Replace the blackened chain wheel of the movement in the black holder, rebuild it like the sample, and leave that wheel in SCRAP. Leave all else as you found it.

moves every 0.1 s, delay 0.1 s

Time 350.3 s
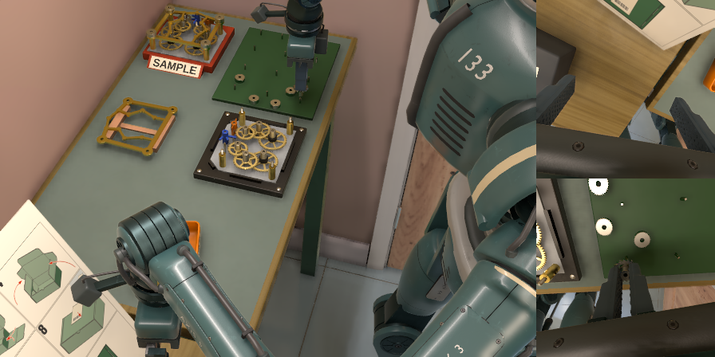C547 R518718520499600500512500599010e579630550 L472702368500600500504500600110e520659311

R477477475
R472482469501500499500
R470488467e452496494
R469494467e450494490
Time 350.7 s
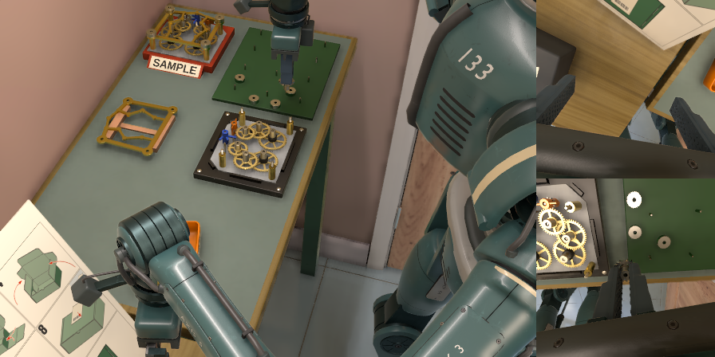C547 R509710510500600500513500599010e569630550 L472702368500600500504500600110e520659311

R469497466
R469501466
R469503466
R470506468
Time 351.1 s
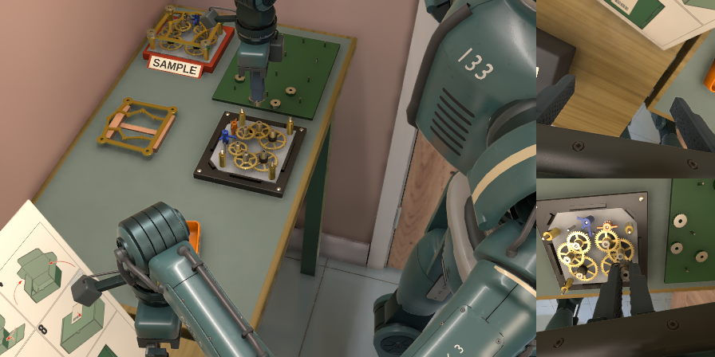C547 R496708495500600500513500599010e547628544 L472702368500600500504500600110e520659311

R473509470
R479512478
R487513486
R494510494
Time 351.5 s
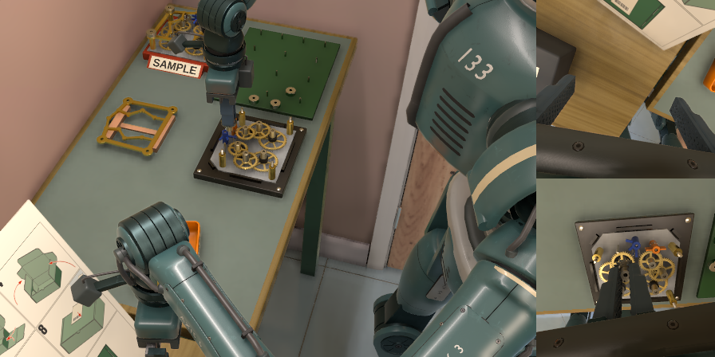C547 R484712483500600500513500599010e532630535 L472702368500600500504500600110e520659311

R499506498
R500503500
hold
hold
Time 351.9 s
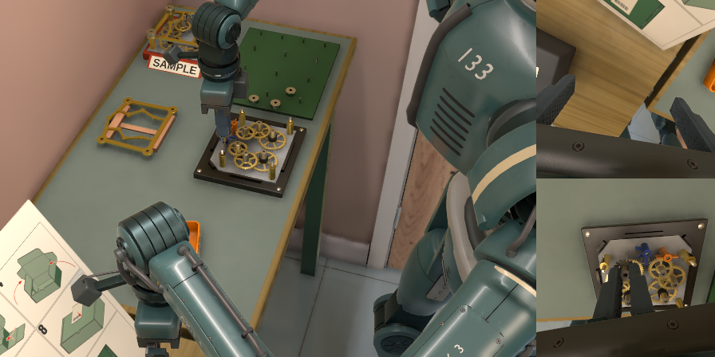C547 R482715481500600499513501599010e529632534 L472702368500600500504500600110e520659311

hold
R501503501
R501506501
R501507501
R500507500e497498498
